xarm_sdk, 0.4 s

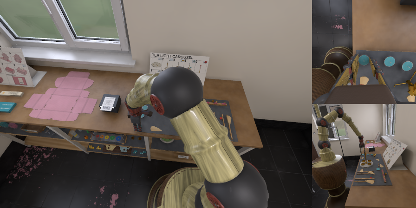R 444 316 39, 0 0 -100, 100 0 0, 36. Base. Camera 48 197 865, 57 1 -82, 2 -100 0
arm.set_servo_cartesian([444.0, 316.4, 38.8, 179.9, -0.1, 89.9])
arm.set_gripper_position(231)
base.move(0.0, 0.0, 0.0)

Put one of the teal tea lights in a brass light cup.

arm.set_servo_cartesian([442.1, 291.6, 88.7, 179.7, -0.1, 90.9])
arm.set_gripper_position(1)
base.move(0.0, -0.1, 0.0)
